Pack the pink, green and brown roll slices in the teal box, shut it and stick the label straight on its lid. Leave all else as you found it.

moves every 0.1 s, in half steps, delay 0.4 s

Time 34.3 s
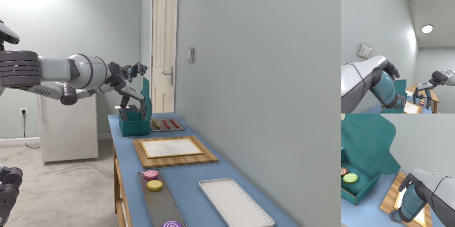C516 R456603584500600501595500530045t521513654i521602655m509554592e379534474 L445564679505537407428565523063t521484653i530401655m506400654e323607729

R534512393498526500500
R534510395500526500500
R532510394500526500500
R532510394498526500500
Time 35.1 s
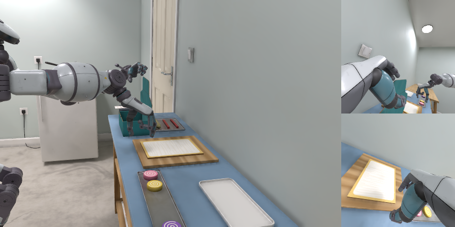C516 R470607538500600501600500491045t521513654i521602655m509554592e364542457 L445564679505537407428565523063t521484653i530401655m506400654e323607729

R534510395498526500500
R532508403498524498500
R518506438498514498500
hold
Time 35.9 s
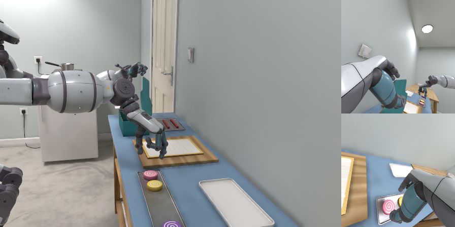C516 R482611498500600500591500459045t521513654i521602655m509554592e357547451 L445564679504537407428565523063t521484653i530401655m506400654e323607729

R500542498
R500578498
R500582498e511518505
R502560498
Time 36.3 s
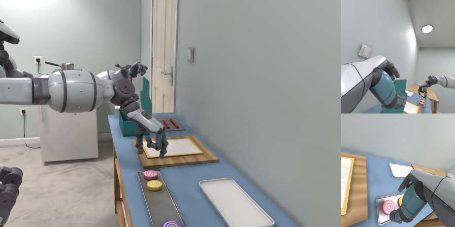C516 R482611498500600500591500459045t521513654i521602655m509554592e357546451 L445564679504537407428565523063t521484653i530401655m506400654e323607729

R500546500
R498534500
R500518500
hold
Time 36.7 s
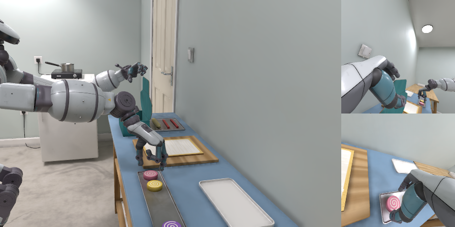C516 R483625498500600500591500459045t521513654i521602655m509554592e358548452 L445564679504537407428565523063t521484653i530401655m506400654e323607729

hold
hold
Rt500504500i500497500
Rt500505500i500496500
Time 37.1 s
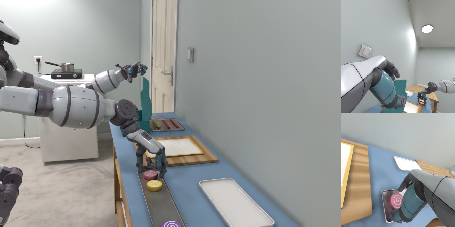C516 R483631498500600500591500459045t521513654i521602655m509554592e359550453 L445564679504537407428565523063t521484653i530401655m506400654e323607729

Rt500505500i500496500
Rt500504500i500495500
Rt500504500i500495500
Rt500504500i500496500
Rt500500499
Rt500504499i500494499m500500499
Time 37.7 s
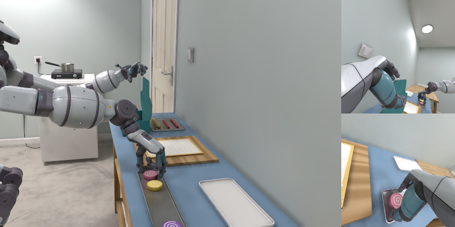C516 R483631498500600500591500459039t521518654i521598655m509554592e359550453 L445564679504537407428565523063t521484653i530401655m506400654e323607729

Rt501507499i501491499m500499496
Rt501509499i501490498
R500490502t501510499i501491499m500500496
R499472504t500509499i501493499m500500496
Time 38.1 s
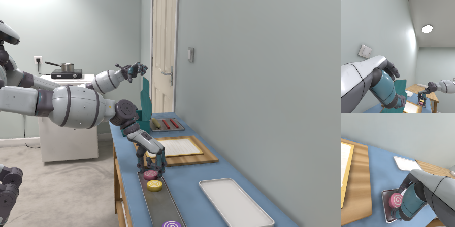C516 R483631498500600500591500459034t521520653i521595655m509554592e359550453 L445564679504537407428565523063t521484653i530401655m506400654e323607729

R495446513t500507500i501494500m500500496
R492424527t500504500i500496500m500500496
R485424548500494500500t500503500i500497500m500500497
R480442571500486502500t500502500i500498500m500501499
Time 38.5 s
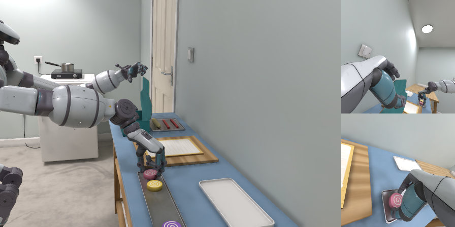C516 R483629498500600500591500459031t522522653i522591654m509554588e359550453 L445564679504537407428565523063t521484653i530401655m506400654e323607729

R474466588498480502500t500501500i500499500m500501501e510490508
R471482600500476500500m500501503e514494511
R469488604500474500500i500499500m500500504e514492511
R468488606500472500500t500501500m500500504e519486517
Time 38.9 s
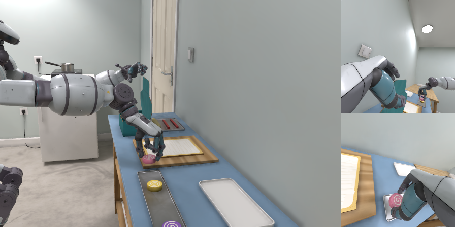C516 R480615506500600500592500462030t521522653i522591655m509554583e358547452 L445564679504537407428565523063t521484653i530401655m506400654e323607729

R468488608502472502500t500500499m500500503e524482522
R468488606502474502500i500500499m500500502e524484522
R470488606502474500500m500500502e530484529
R470490606500474500500t500500501e530484529
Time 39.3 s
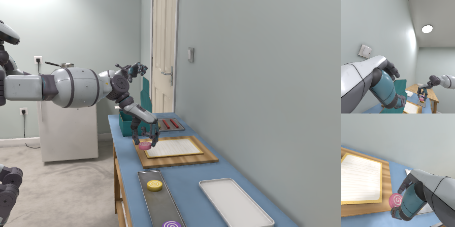C516 R474610527501600499598499479031t521522653i522592655m509554587e361545454 L445564679504537407428565523063t521484653i530401655m506400654e323607729

R468488606500472500500t500502500i500498500
R466490605502472500500t501506500i501494500m500500499
R468486606502474500500t501508499i501492499m500500496
R468488606502474500500t501506499i501494499e535482543
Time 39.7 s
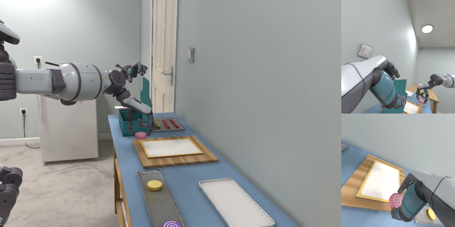C516 R467608551500600499600500499032t521521653i522592654m509554589e367541460 L445564679504537407428565523063t521484653i530401655m506400654e323607729

R468488606502472500500t500505500i500496500m500500496e537484547
R470490606502472500500t500503500i500497500m500500497e536482549
R470490606500474500500t500502500i500498500e539480556
R472494606500476502500t500501500i500498500m500500501e540482560
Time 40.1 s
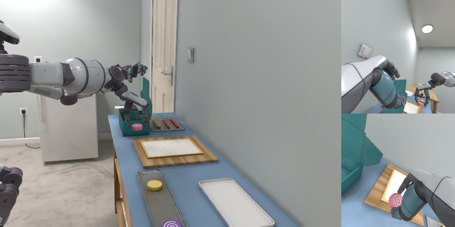C516 R460605574501600499598500519030t522523653i522591654m509554587e374536468 L445564679504537407428565523063t521484653i530401655m506400654e323607729

R476498607502476500500i500499500m500500503
R482502609502478500500m500500504
R486504608500480500500t500501500m500500503
R486508608500482500500m500500503e539492581
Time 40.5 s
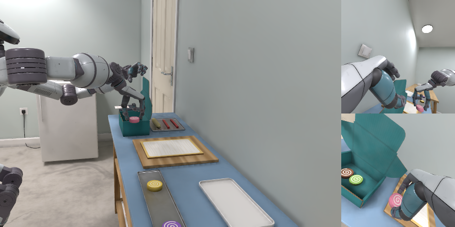C516 R453603597500600499592500538030t522523653i522591655m509554584e382532479 L445564679504537407428565523063t521484653i530401655m506400654e323607729

R489508584502486500500i500499500e530504560
R495504540
R501500506m500500501
Rm500500501
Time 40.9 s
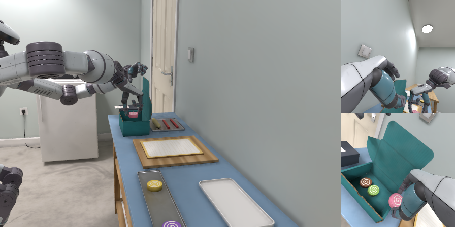C516 R450604620500600499585501553031t522522653i522591655m509554588e391528495 L445564679504537407428565523063t521484653i530401655m506400654e323607729

Rt500501500
Ri500499500m500500501
hold
hold
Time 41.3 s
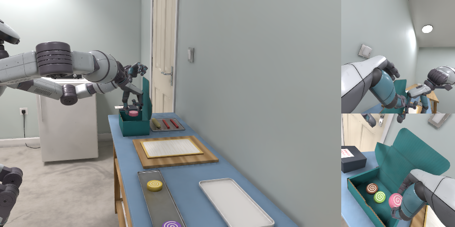C516 R449605628500600500582500557031t521522653i522591655m509554590e395528504 L445564679504537407428565523063t521484653i530401655m506400654e323607729

R500500500
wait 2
R507538497
R513572495
R514586493t500501500
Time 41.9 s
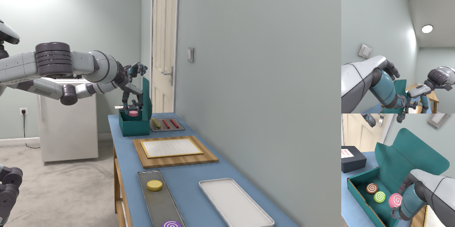C516 R449605628500600500582500557031t521522653i522592655m509554591e395528503 L445564679504537407428565523063t521484653i530401655m506400654e323607729

R512578494e510540502
R507562495500498498500
R505544497
R502532500
